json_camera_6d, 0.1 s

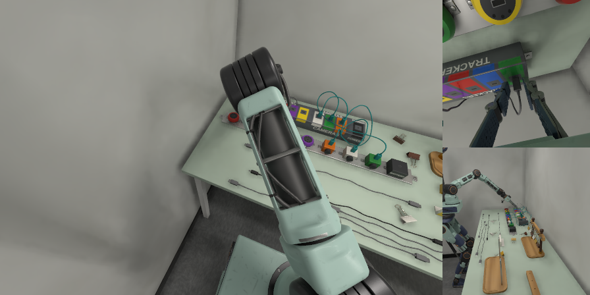R 199 -237 950, 29 -12 95, -91 -33 23, 30. Base. Camera 725, 0 -58 -82
{"arm": {"position": [0.199, -0.237, 0.950], "rotation": [-0.285, 0.937, 0.204, -0.915, -0.329, 0.234], "gripper": 0.030}, "base": [0.000, 0.000, 0.000]}

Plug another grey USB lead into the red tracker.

{"arm": {"position": [0.196, -0.236, 0.939], "rotation": [-0.284, 0.937, 0.204, -0.915, -0.329, 0.234], "gripper": 0.030}, "base": [0.000, 0.000, 0.000]}
